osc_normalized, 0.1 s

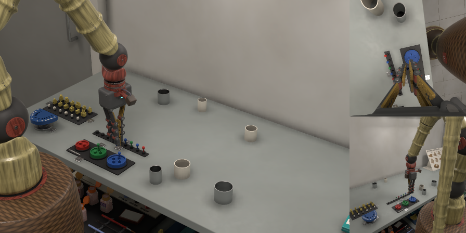R 396 -61 91, 0 1 -100, -98 21 0, 8. Base. Camera -763 -1096 1063, 71 50 -50, 58 -82 0

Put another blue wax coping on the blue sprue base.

[-0.038, -0.052, -0.033, 0.000, 0.000, 0.000, 0.89, 0.000, 0.000, 0.000]
